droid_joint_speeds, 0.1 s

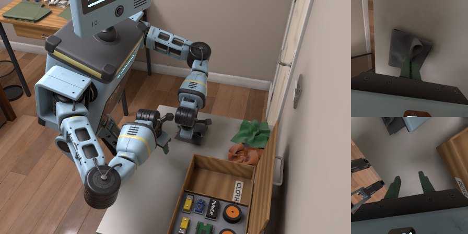R joints 97 50 -91 141 68 -75 21, 322 -130 115, 8 25 -97, 94 -34 0, 48. L joints 101 5 -105 93 77 -102 92, 401 53 43, 0 46 -89, 1 -89 -46, 3. Torso joints 437. Base. Camera 643 -932 1096, -22 69 -69, 96 29 -2

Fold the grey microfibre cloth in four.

[0.02, 0.00, 0.01, 0.02, 0.02, -0.02, 0.01, 0.56, 0.08, -0.09, -0.16, -0.05, 0.08, 0.15, 0.01, 1.00, -0.006, 0.000, 0.000, 0.00]
